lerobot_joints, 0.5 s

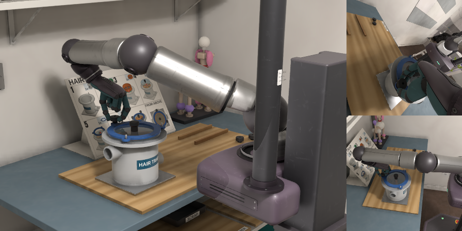R joints -40 66 -61 53 27 109 133, 577 95 197, 0 -1 -100, -77 -64 0, 22, tips 16 27 124, 23 65 126, 6 63 124, -10 43 56, -22 41 51. Torso joints 729. Base. Camera -712 1014 685, 71 -64 -29, -67 -74 0
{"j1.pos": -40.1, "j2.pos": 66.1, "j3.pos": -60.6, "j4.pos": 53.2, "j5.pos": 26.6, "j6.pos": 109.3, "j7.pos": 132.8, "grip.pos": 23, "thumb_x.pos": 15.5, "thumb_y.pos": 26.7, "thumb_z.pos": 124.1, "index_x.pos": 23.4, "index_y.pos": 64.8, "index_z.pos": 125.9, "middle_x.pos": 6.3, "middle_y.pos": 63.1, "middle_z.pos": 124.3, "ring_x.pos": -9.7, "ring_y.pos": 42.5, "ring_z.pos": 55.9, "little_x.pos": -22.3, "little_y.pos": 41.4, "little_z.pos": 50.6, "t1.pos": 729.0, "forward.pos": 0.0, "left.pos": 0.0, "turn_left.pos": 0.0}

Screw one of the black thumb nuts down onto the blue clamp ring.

{"j1.pos": -57.5, "j2.pos": 54.3, "j3.pos": -60.5, "j4.pos": 80.0, "j5.pos": 8.4, "j6.pos": 68.0, "j7.pos": 89.8, "grip.pos": 38, "thumb_x.pos": 15.5, "thumb_y.pos": 21.6, "thumb_z.pos": 124.2, "index_x.pos": 23.4, "index_y.pos": 72.2, "index_z.pos": 125.0, "middle_x.pos": 6.3, "middle_y.pos": 72.7, "middle_z.pos": 124.5, "ring_x.pos": -9.7, "ring_y.pos": 40.2, "ring_z.pos": 62.3, "little_x.pos": -22.4, "little_y.pos": 40.2, "little_z.pos": 54.8, "t1.pos": 728.9, "forward.pos": 0.0, "left.pos": 0.0, "turn_left.pos": 0.0}
